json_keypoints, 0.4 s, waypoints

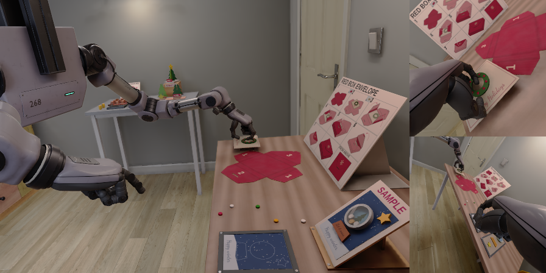R 459 -270 185, 8 15 -99, 50 85 17, 0, tips 33 78 95, 26 110 121, 5 40 64, -11 38 59, -27 36 55. L 522 512 28, 0 0 -100, -100 1 0, 17, tips 16 -24 109, 23 -69 110, 5 -44 74, -11 -40 66, -27 -38 60. Base. Camera 782 -606 456, -35 88 -33, 94 33 -10
{"right": {"points": [449.4, -288.5, 303.4, 454.5, -278.9, 183.5, 464.4, -261.9, 187.0], "thumb": [32.9, 78.2, 94.6], "index": [26.5, 110.2, 121.3], "middle": [5.0, 40.4, 64.2], "ring": [-11.2, 37.7, 58.8], "little": [-26.7, 35.7, 54.5]}, "left": {"points": [521.8, 512.0, 148.4, 503.1, 512.2, 28.4, 540.3, 511.9, 28.3], "thumb": [15.7, -24.1, 108.5], "index": [22.9, -69.1, 109.8], "middle": [5.0, -43.5, 74.3], "ring": [-11.3, -40.1, 65.9], "little": [-27.0, -37.6, 59.8]}, "base": [0.0, 0.0, 0.000]}

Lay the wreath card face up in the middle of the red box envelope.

{"right": {"points": [449.4, -288.6, 303.2, 454.4, -279.0, 183.3, 464.4, -261.9, 186.8], "thumb": [33.1, 78.1, 94.5], "index": [26.4, 109.7, 121.3], "middle": [5.0, 40.4, 64.1], "ring": [-11.0, 37.7, 58.7], "little": [-26.6, 35.6, 54.8]}, "left": {"points": [521.7, 512.3, 141.4, 503.0, 512.5, 21.4, 540.4, 512.3, 21.4], "thumb": [15.7, -23.9, 108.6], "index": [23.4, -69.3, 110.2], "middle": [5.0, -43.2, 74.7], "ring": [-11.3, -39.9, 66.3], "little": [-27.1, -37.0, 59.2]}}
